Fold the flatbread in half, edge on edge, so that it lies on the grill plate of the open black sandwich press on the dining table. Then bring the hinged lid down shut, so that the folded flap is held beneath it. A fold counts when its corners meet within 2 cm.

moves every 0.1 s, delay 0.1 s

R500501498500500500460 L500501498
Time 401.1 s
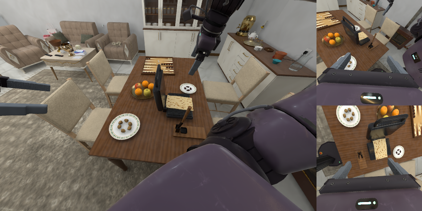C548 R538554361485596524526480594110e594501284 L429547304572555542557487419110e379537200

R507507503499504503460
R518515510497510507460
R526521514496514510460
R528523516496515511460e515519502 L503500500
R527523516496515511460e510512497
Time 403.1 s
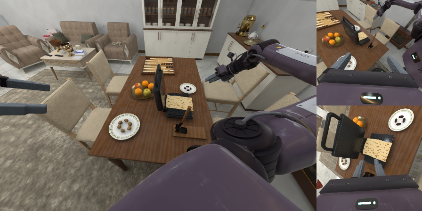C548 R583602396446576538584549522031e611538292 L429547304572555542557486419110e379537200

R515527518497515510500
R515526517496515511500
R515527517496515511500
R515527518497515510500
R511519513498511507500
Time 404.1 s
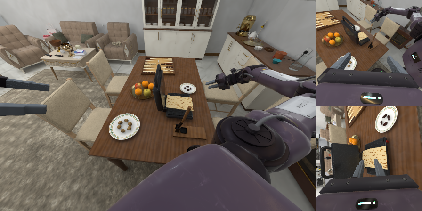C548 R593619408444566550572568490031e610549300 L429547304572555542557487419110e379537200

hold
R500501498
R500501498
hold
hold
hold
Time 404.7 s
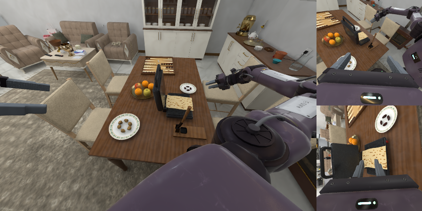C548 R593619408444566550572568490031e610549300 L429547304572555542557486419110e379537200

hold
R500504498e500505500 L500505498e500501503
R500510498e500512500 L500511498e500508503
R500516499e500517501 L500517498e500515503
R499522499e499520501 L500522498e500519502
R499526499e499522502 L500526499e500521502
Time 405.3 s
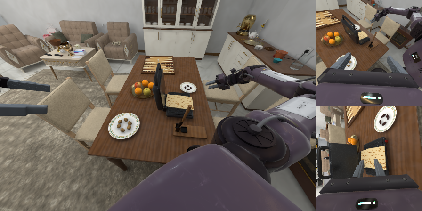C548 R593619408444566550573568490031e610550300 L429547304572555542557486419110e379537200

R500528498e499523502 L499528498e500523502
R500524498e500523501 L499525498e500522502
R499522498e500522501 L500523498e500521502
R500521499e500521501 L500522498e500520503
R500522499e499522501 L500523498e500520503
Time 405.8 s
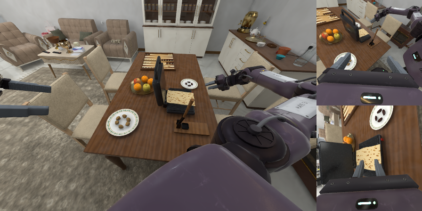C548 R593621408444566550572568490031e610550300 L429549304572555542557487419110e378538200

R500523499e500522501 L500524498e500520502
R500523499e500522501 L500523498e500520502
R500522498e500522501 L500522498e500521503
R499521498e500521500 L500521498e500520503
R500520499e500521500 L500522498e500519503
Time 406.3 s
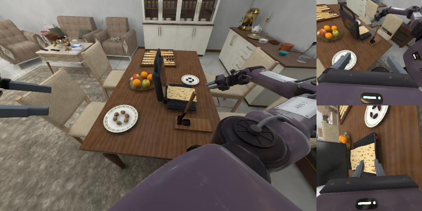C548 R593621408444566550572568490031e610550300 L429549304572555542557487419110e378538200

R500517499e500520500 L500518498e501518503
R500512499e500516500 L500513498e501513504
R500506498 L500506498
hold
hold
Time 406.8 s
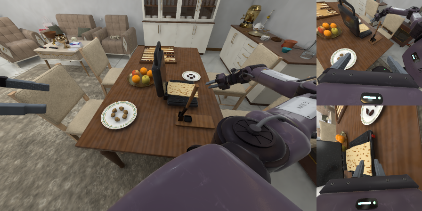C548 R593619408444566550572568490031e610550299 L429547304572555542557486419110e379537200

hold
L500502499
R499502500
R493511504501500504500
R484522508501500508500
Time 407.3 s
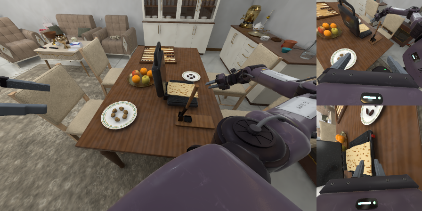C548 R593619408444566550572568490031e610550300 L429547304572555542557486419110e379537200

R480528511501500509500
R481527511502500509500
R484524508502500507500
R487521503
R489514500
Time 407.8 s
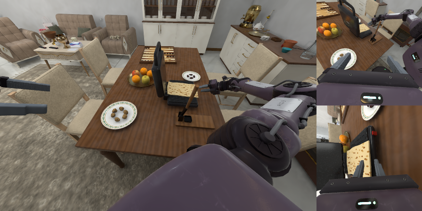C548 R584633413435556551561579492031e605558308 L429547304572555542557486419110e379537200

R490506500
R490500500
R491495500
R493491500
R493489500
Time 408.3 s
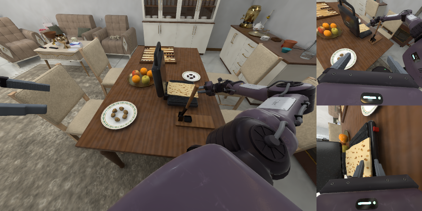C548 R578634414434556551561579493031e605558309 L429547304572555542557486419110e379537200

R493489499
R494490499
R494493500
R491497500
R491500500
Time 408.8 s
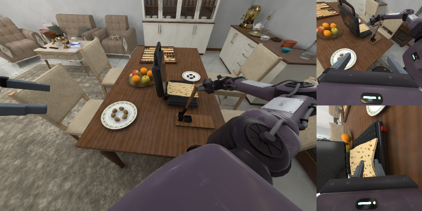C548 R575629415435556551561579493031e606557307 L429547304572555542557486419110e379537200

hold
R499500499
R500500499500500500470
hold
R500500499
hold
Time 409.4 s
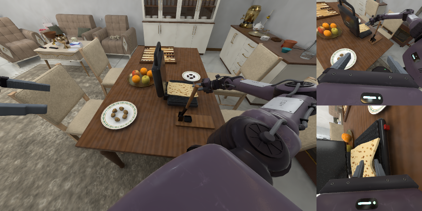C548 R572629415435556551561579492031e606557307 L429547304572555542557486419110e379537200

hold
hold
hold
hold
R502501499
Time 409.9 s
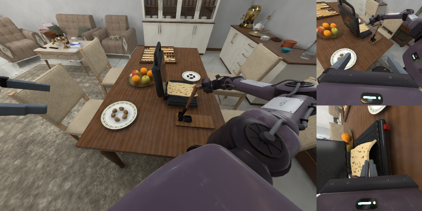C548 R572629415435556551561579492003e606557307 L429547304572555542557486419110e379537200

R512502498500500499500
R523503496500500498500
R528504495500500497500
R529504496500500497500
R528504496500500497500
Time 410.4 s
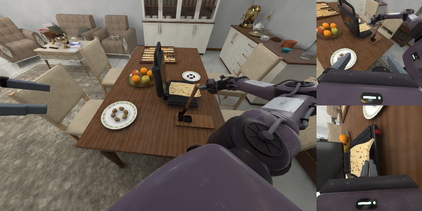C548 R584631414437558551564577492003e606556307 L429547304572555542557487419110e379537200

R526504496500500497500
R516503497
R505501499500500499500
hold
hold
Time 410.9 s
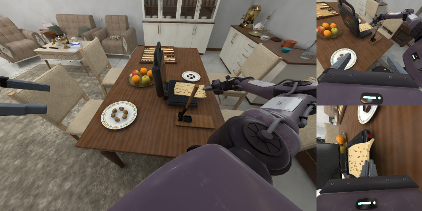C548 R591632413438560551566575492003e606556308 L429547304572555542557486419110e379537200

hold
R498490500499500495500
R494480500498500490500
R487475500497500487500
R480472502497500487500
R473474503497500488500
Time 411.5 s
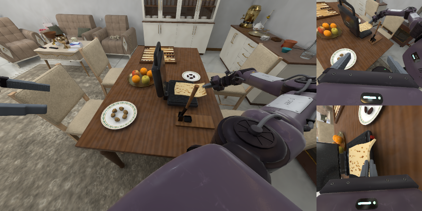C548 R588625413446568549574566490003e607551306 L429547304572555542557486419110e378537200

R468477504497500488500
R463483506497500488500
R459489506497500488500
R458496506497501488500
R459502506497501488500
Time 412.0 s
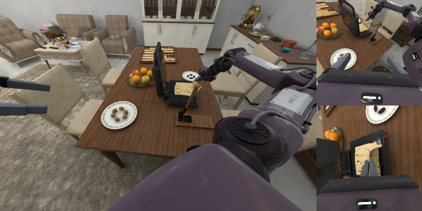C548 R568613417465583544588545486003e602550313 L429547304572555542557486419110e379537200

R462509506498501488500
R466515505498501488500
R472520503497501488500
R478523502497501488500e472507525
R484524501497501488500e473505522
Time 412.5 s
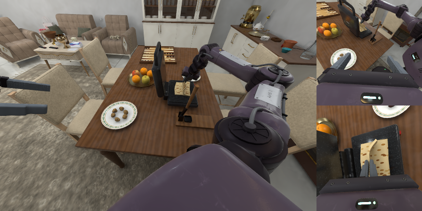C548 R551619421483590540595525483003e592554325 L429547304572555542557486419110e379537200

R490522500497501488500e473504520
R496519499497501488500e475502517
R500515498497501488533e477502514
R501509498498501492500
hold
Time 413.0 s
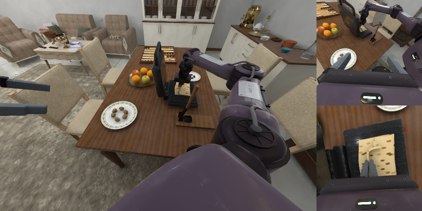C548 R546630421504594534598503480003e580556334 L429547304572555542558486419110e379537200

R501504498499500499500
hold
hold
hold
hold
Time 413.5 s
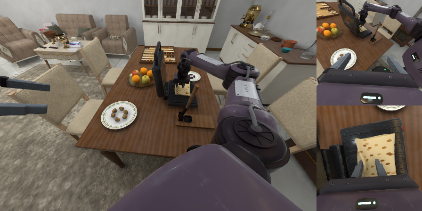C548 R546632421507594533598499480036e578556335 L429547304572555542557486419110e379537199

hold
hold
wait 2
R497492496500500500504
R495483494501500501520
R494472494504500506500
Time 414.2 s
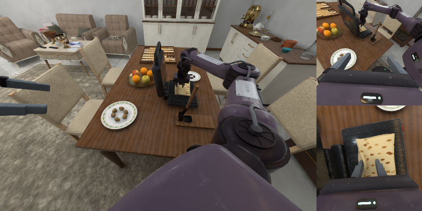C548 R545629420507594533598500480036e578556335 L429547304572555542557486419110e379537199

R494465495507501512500
R494461496509502516500
R493459496509502516500
R491455495509501516500
R489452495509501515500
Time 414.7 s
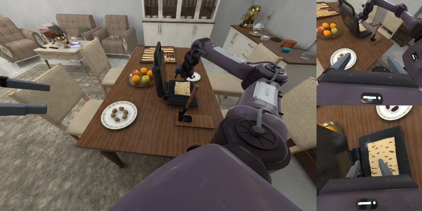C548 R541606418484586548593529480056e593552323 L429547304572555542557487419110e379537200

R489450494508501514500
R487449493507501512500
R487448493506501511500
R486449493506501510500
R486449493505500509500
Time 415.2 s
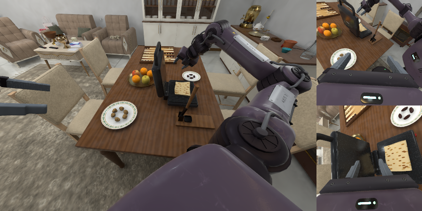C548 R534577416467573560584552483056e599551317 L429547304572555542557486419110e379537200

R485450494505500509500
R481451494505501509500
R476454493505501509500
R467466495506501509500
R458481498506501509500
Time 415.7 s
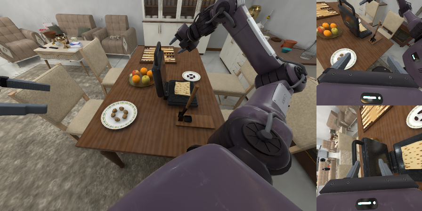C548 R524554413457561567574566488056e597550320 L429547304572555542557486419110e379537200

R454502501505501508500
R457516503504500506500
R474514501
R492505499501500501500
hold
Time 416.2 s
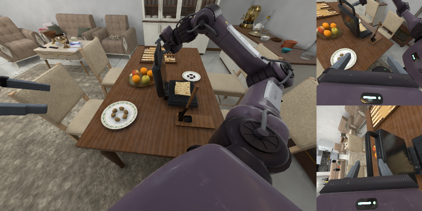C548 R505556415452552571567574492056e593550324 L429547304572555542557486419110e379537200

hold
hold
hold
R491509511e490498508
R484516521500500501488e483499514
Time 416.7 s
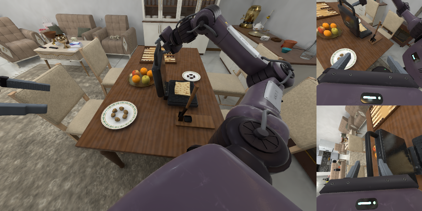C548 R504557417452552571567574492056e592550326 L429547304572555542557487419110e379537200

R485515519e484499513
R491510512
R496503504
R499501499
hold
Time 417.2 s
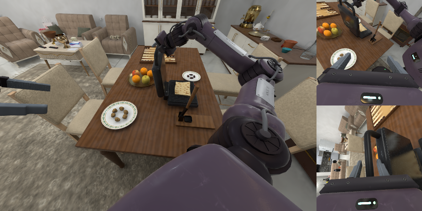C548 R499562423451551571566574492044e588550328 L429547304572555542557486419110e379537200

R500500499500500500474
R500501499
hold
hold
R502499498
R512498497
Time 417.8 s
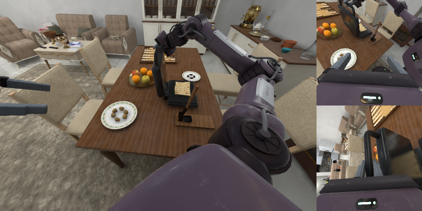C548 R499562423451551571566574491022e588550328 L429547304572555542557486419110e379537200

R526496495500499500500
R539495494499499500500
R546497493499499500500
R550501493499499500500
R552505493499499500500
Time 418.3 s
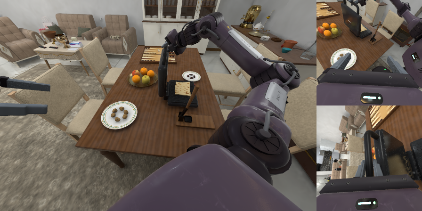C548 R517560421449551569565575492022e599550317 L429547304572555542557486419110e379537200

R552510493498499500500
R551514493498499500506
R549519493499499500500
R548522493498499500500
R546526493498498500500e508503482
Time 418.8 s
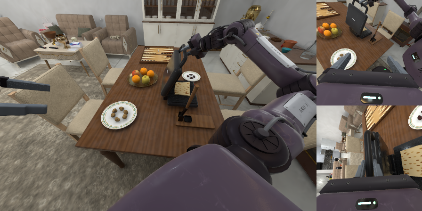C548 R545566418447552567564576492022e609550301 L429547304572555542557486419110e379537200

R544529493
R541532494498499500500
R539534494498499501500
R537537494498499501500
R534539494498499500500
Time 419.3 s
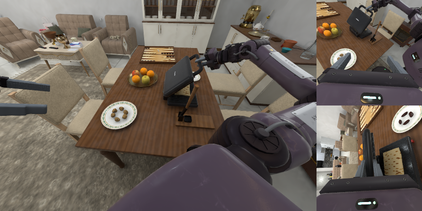C548 R569583415444552564563577493022e612552292 L429547304572555542557486419110e379537200

R531542495498499500500
R528544495498499500500e499506504
R524545496498499500500
R519545496498499501500
R515543496498499501500
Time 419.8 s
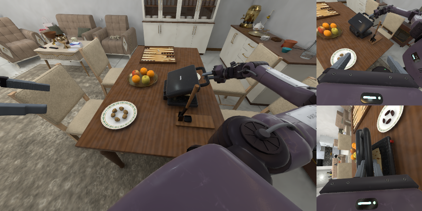C548 R584607413441552562562578493022e612555293 L429547304572555542557486419110e378537200

R511540497498499500500
R508534497
R505529497
R503523497498499500500
R501517498498499500526
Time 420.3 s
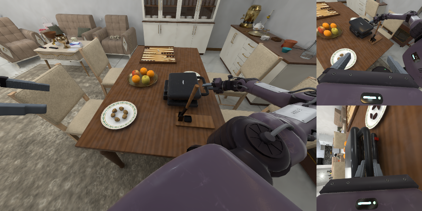C548 R589626412440552561561579493022e610558298 L428547304572555542558486419110e378537200

R500510498
R500504498
hold
R500501499
hold
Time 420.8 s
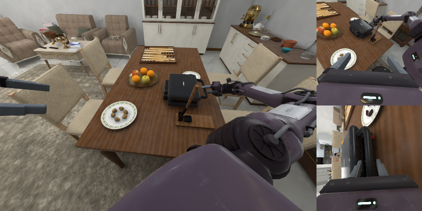C548 R589631411439553559561579493048e609560301 L429547304572555542557487419110e379537200

hold
hold
hold
R508492491500500500503
R517484483
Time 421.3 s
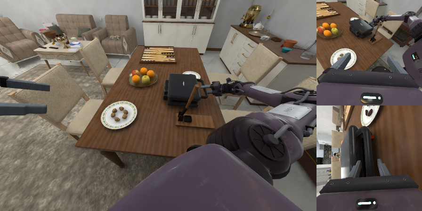C548 R589631412439553559561579492048e609560301 L429547304572555542557486419110e379537200

R524475476
R525468475e509487474
R519469480
R511473487
R508475491
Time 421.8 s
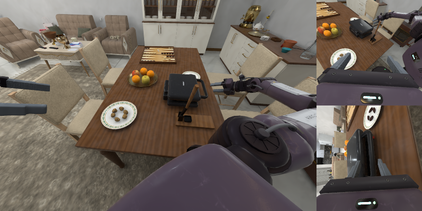C548 R601616401440553559561579492051e614552287 L428547304572555542557487419110e378537200

R508477492
R504485494
R501495497
hold
hold
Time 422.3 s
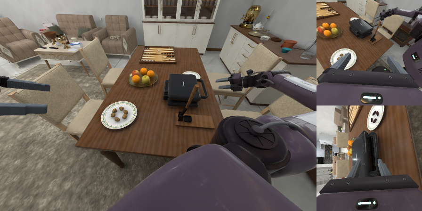C548 R603608398439553559561579492051e614549284 L429547304572555542557486419110e379537200

hold
hold
hold
hold
hold
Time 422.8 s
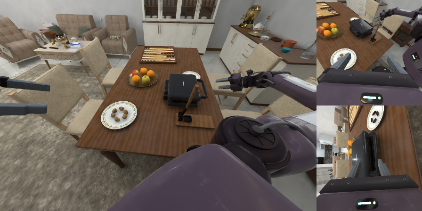C548 R603608398439553559561579492051e614549284 L429547304572555542557486419110e379537200

hold
hold
R500500499
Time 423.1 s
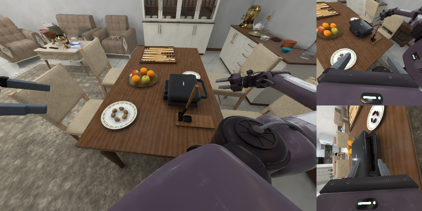C548 R603608398439553559561579492051e614549284 L429547304572555542557486419110e379537200

done
